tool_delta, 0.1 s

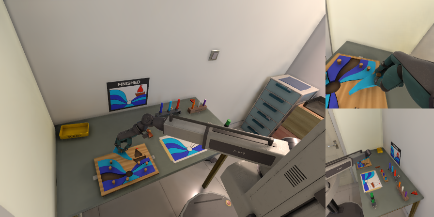R -127 772 555, -15 92 -35, -98 -18 -7, 7, tips 15 36 121, 24 58 122, 7 58 122, -8 29 71, -17 30 63. Base. Camera 851, 9 62 78, 99 -14 0

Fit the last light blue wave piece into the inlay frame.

R525509511507505482493t500503499i499498500m500499499r500500498l501500501 B500500500
